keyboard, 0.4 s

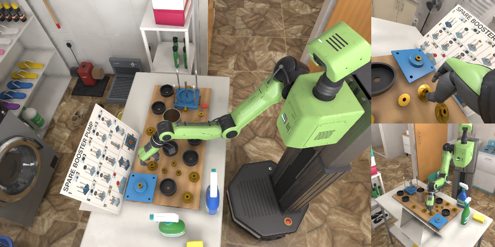R -236 1094 491, 0 100 0, -93 -1 -36, 19, tips 15 23 124, 15 71 125, 6 43 75, -10 40 66. Base. Camera 1169, -6 84 54, 100 7 0

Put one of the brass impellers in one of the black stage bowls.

> f9 w2 e1
